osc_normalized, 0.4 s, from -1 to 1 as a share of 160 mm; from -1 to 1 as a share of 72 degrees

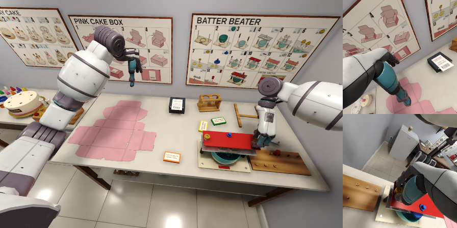R 504 -359 193, 1 -1 -100, -99 17 -1, 20, tips 21 38 153, 33 79 155, 9 77 154. L 743 287 348, 0 0 -100, -100 0 0, 119, tips 21 13 152, 30 -130 154, 6 -130 154. Base. Camera 108 10 748, 68 8 -73, 12 -99 0

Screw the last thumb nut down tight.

[0.001, 0.002, -0.002, 0.005, -0.004, -0.553, 0.92, 0.005, 0.031, -0.015, 0.001, -0.013, 0.000, 0.002, -0.006, -0.005, 0.000, 0.000, 0.000, 0.000, 0.000, 0.000, -1.00, 0.000, 0.000, 0.000, 0.000, 0.000, 0.000, 0.000, 0.000, 0.000, 0.000, 0.000, 0.000]
